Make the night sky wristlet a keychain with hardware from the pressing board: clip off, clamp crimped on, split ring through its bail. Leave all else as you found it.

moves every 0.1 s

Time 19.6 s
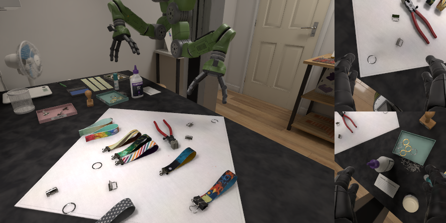C527 R443551510517589457411533533126t518426647i518574647m482574647r482426647e482528586 L540577434474588461406486531126t518574647i518426647m482426647r482574647e519543522

hold
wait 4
R480497508499506504500t500504500i500496500m500496500r500504500 L493483497t500496500i500504500m500504500r500496500
R460495515497512508500t500509500i500491500m500491500r500509500 L486466494t500490500i500510500m500510500r500490500
R449493519497515510500t500512500i500489500m500489500r500512500 L482456492t500488500i500512500m500512500r500488500
R448494519497516510500t500510500i500489500m500489500r500511500 L481457493t500490500i500511500m500511500r500489500
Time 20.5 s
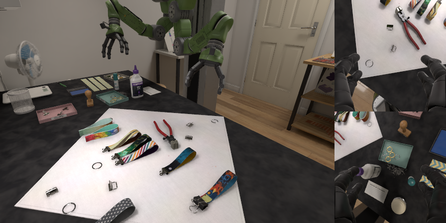C527 R427549515501588452415525545111t518437647i518563647m482563647r482437647e481529587 L534564432474588461406486531110t518563647i518437647m482437647r482563647e522541521

R448494519498516511500t500507500i500489500m500489500r500511500 L479460494t500493500i500511500m500511500r500489500
R449494519499516511500t500505500i500489500m500489500r500511500 L475465496500501501500t500495500i500511500m500511500r500489500
R449494519499516512500t500505500i500489500m500489500r500511500 L466474502499506500500t500495500i500511500m500511500r500489500
R449494518500516512500t500506500i500489500m500489500r500511500 L456484508497511500500t500494500i500511500m500511500r500489500
R448494518500516512500t500507500i500489500m500489500r500511500 L449491512496514500500t500493500i500511500m500511500r500489500
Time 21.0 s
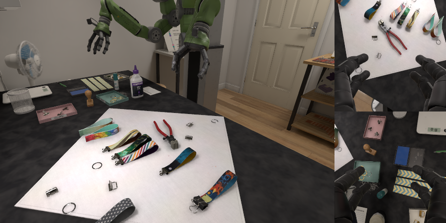C527 R399546524472584454427512567085t518446647i518547647m482547647r482453647e475532586 L517550432471588462409488540085t518554647i518453647m482453647r482547647e527535521

R448493518501517512500t500508500i500489500m500489500r500511500 L445495514497514500500t500492500i500511500m500511500r500489500
R449493518501517512500t500509500i500489500m500489500r500511500 L444496515497514501500t500491500i500512500m500512500r500488500
R501499500500500500500t500509500i500488500m500488500r500512500 L501500500500500500500t500491500i500512500m500512500r500488500
Rt500509500i500490500m500490500r500506500 Lt500491500i500506500m500506500r500494500
Rt500508500i500494500m500494500r500506500 Lt500491500i500505500m500505500r500495500
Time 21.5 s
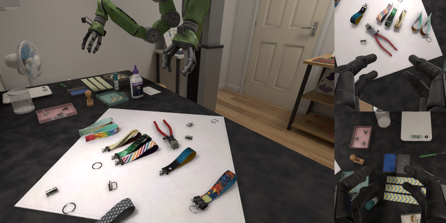C527 R391545527463583457432508573056t518460647i518532647m482532647r482467647e472533585 L508549434469587463412489547057t518540647i518467647m482467647r482533647e531535523

Rt500511500i500496500m500496500r500504500 Lt500488500i500504500m500504500r500496500
Rt500502499i500495499m500495499r500505499 Lt500498499i500505499m500505499r500495499
Rt500504499i500492498m500492498r500509498 Lt500497499i500509498m500509498r500491498
Rt500509498i500485496m500485496r500515496 Lt500492498i500515496m500515496r500485496 B500500501
Rt500505500i500502500m500502500r500499500 Lt500498500i500501500m500501500r500499500 B500503506
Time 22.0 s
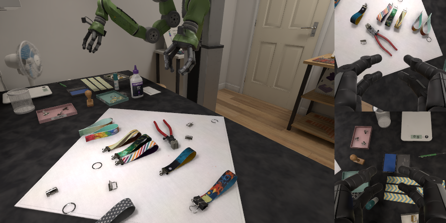C527 R391545527463583457432508573034t518471646i518520645m482520645r482480645e472533584 L508549434469587462412489547034t518529646i518479644m482479644r482521644e531535523

Rt500501500i500504501m500504501r500497501 Lt500492499i500506499m500506499r500494499 B501507516
Rt500499501i500509502m500509502r500491502 Lt500500501i500491502m500491502r500509502 B502512528
Lt500500501 B502516539
B502521548
B503525558
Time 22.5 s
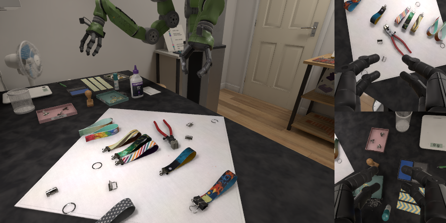C527 R397545507468583453425508565042t518471647i518528646m482528646r482472646e472533572 L523549427474587459408490538040t518529647i518472646m482472646r482528646e537535518

B503528566
B503530573
B503533578
B503535582
B503535583
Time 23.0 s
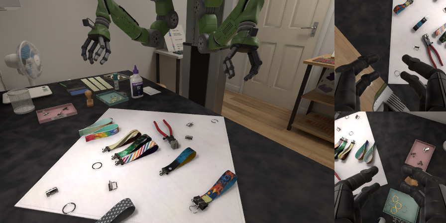C527 R424545455483583446409508541042t518471647i518528646m482528646r482471646e476533543 L568549415486587453401490509041t518529647i518471646m482471646r482529646e552535507

B503535583
B503535583
B502535581
B502532577
B503529570
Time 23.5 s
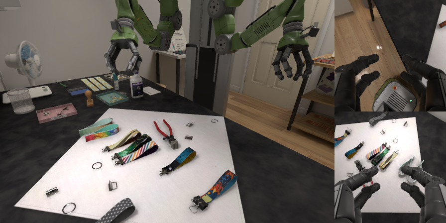C527 R464545414498583444401507514042t518471647i518528646m482528646r482471646e489533512 L614550416500587452402489481041t518529647i518471646m482471646r482529646e573535500

B503526563
R498500502 B503524555
B502520545
B502515535
B501510524
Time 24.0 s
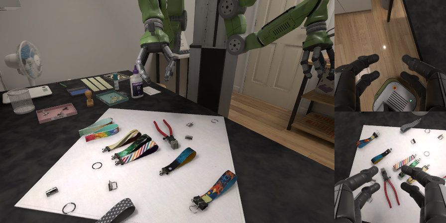C527 R492545396507583444400507498042t518471647i518528646m482528646r482471646e502533495 L639550422507587452407489466041t518529647i518471646m482471646r482529646e587535499

L498498502 B501505513
hold
hold
hold
hold
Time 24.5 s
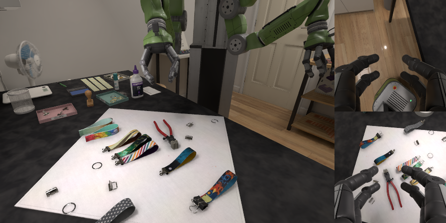C527 R495545394509583444400508496042t518471647i518528646m482528646r482471646e504533494 L641549424509587452407489464041t518529647i518471646m482471646r482529646e588535499

hold
hold
R500502501 L500503501
R500509501e500509500 L500509501e500509500
R500518501e500518501 L500517501e500517500
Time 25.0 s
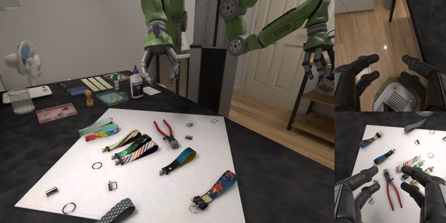C527 R495548394509583444400508496042t518471647i518528646m482528646r482471646e504534494 L642552424509587452407489464041t518529647i518471646m482471646r482529646e588536499

R500523501e500522500 L500522501e500522500
R500520501e500521500 L500520501e500521500
R500514501e500517499 L500514501e501517499
hold
hold
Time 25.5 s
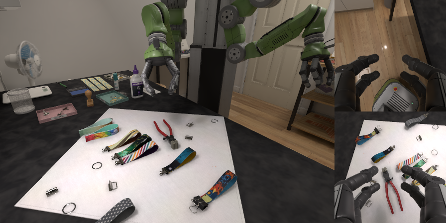C527 R495555394509583444400508496042t518471647i518528646m482528646r482471646e504543494 L642559424509587452407489464041t518529647i518471646m482471646r482529646e588545499

hold
hold
L508501484500504499500
L516501467500508497500
L520501458500509496500
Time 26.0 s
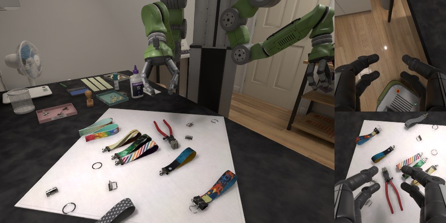C527 R495555394509583444400508496042t518471647i518528646m482528646r482471646e504543494 L645560415507587452405492470041t518529647i518471646m482471646r482529646e594546494

L521500458500509496500
L520500459500509496500
L519500460499510496500
L514500461498510496500
L507500461498509496500e520503473
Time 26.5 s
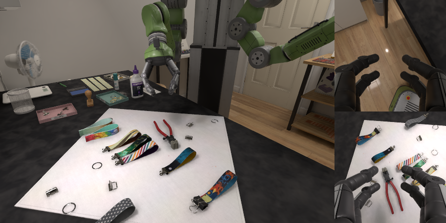C527 R495555394509583444400508496042t518471647i518528646m482528646r482471646e504543494 L654560394505587451401498487041t518529647i518471646m482471646r482529646e609546477

Re500501499 L491502462498509497500e511505478
L475503463497509498500
L462503464496510499500
L456503466496510500500
L454504466496510500500
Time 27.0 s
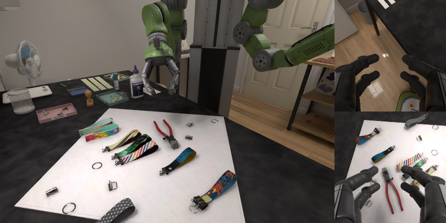C527 R495555394509583444400508496042t518471647i518528646m482528646r482471646e504543494 L639562375498585447400500503041t518529647i518471646m482471646r482529646e611547469

L454504466496509500500
L454505466496509501500
L453504466496510501500
L452505469496510501500
R500500499500499500500t500503500i500497500m500497500r500502500 L451505474496510501500
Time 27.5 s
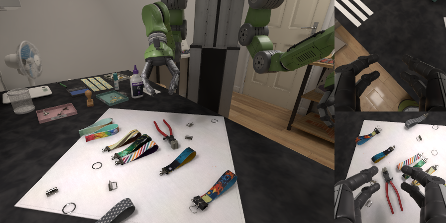C527 R495555394509583445400508496042t518471647i518528646m482528646r482471646e504543494 L615565357489582444402500520041t518529647i518471646m482471646r482529646e609548461

R499506490500496500500t500505500i500495500m500495500r500505500 L449506485497511501500
R499513480499492501500t500505500 L446507496497512501500
R499517474499490501500t500505500i500495500m500495500r500505500 L444509504498512501500
R499517473499490501500t500505500i500495500m500495500r500505500 L442509508498512501500
R499516473499490501500t500505500i500495500m500495500r500505500 L443509510498513501500
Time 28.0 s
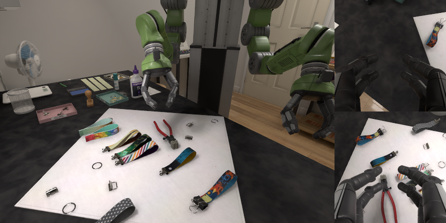C527 R495562383516583446402506481027t518479647i518521646m482521646r482478646e502543486 L587569356477580444408500539041t518529647i518471646m482471646r482529646e603549461

R499516473499489502500t500505500i500495500m500495500r500505500 L443509510498513501500
R500516473499489502500t500505500i500495500m500495500r500505500 L443509510498513502500
R500517472498490501500t500505500i500495500m500495500r500505500 L443509510498512502500
R499517472498490501500t500505500i500495500m500495500r500505500 L444510510498512502500
R499516473498490501500t500505500i500495500m500495500r500505500 L443509509498513502500
